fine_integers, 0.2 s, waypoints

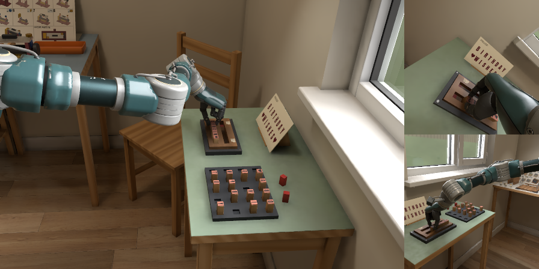R 696 -153 45, 1 0 -100, 76 -65 1, 4, tips 15 32 124, 16 58 125, 7 45 63, -11 43 56, -22 42 51. Base. Camera -125 -894 687, 61 59 -53, 71 -71 3
69636,-15252,4505,28430,13182,198,440,1523,3214,12399,1574,5832,12549,668,4476,6299,-1059,4278,5606,-2223,4201,5091,0,0,0

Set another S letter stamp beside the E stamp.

69627,-15250,4491,28436,13348,129,723,1509,2949,12418,1559,6012,12584,661,4469,6364,-1080,4303,5602,-2148,4107,5078,1,-1,9
